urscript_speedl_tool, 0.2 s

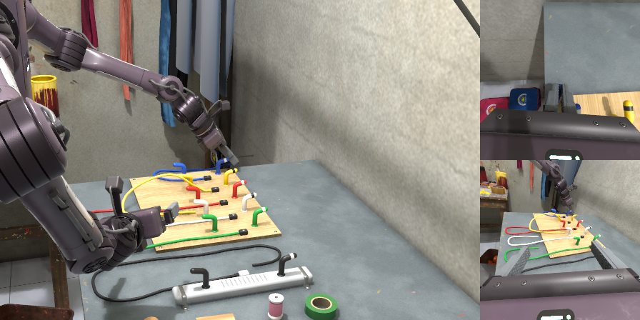R -168 546 1034, 12 24 96, 96 -28 -5, 110. L 0 667 1620, 63 76 12, 18 1 -98, 5. Base. Camera 1466, 1 38 92, 100 -3 0

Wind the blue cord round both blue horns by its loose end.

speedl(in_tool([0.000, 0.000, 0.000, 0.00, 0.00, 0.00]), a=5) # right
rq_move(0) # right
speedl(in_tool([0.088, 0.016, 0.080, -0.37, 0.13, 0.56]), a=5) # left
rq_move(254) # left
set_base([0.000, 0.000, 0.00])
